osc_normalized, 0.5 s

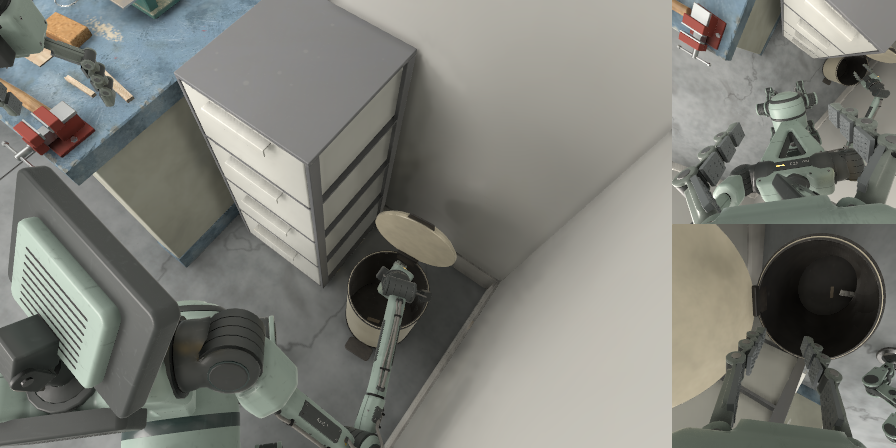R 314 -547 454, 41 -9 -91, -65 67 -36, 55. L 407 -29 1139, 0 0 -100, 0 -100 0, 116. Camera -40 -358 1624, 41 -4 -91, -12 -99 -1

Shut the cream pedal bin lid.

[0.106, -0.084, 0.678, -0.281, -0.296, -0.104, 0.05, 0.000, 0.000, 0.000, 0.000, 0.000, 0.000, -1.00]
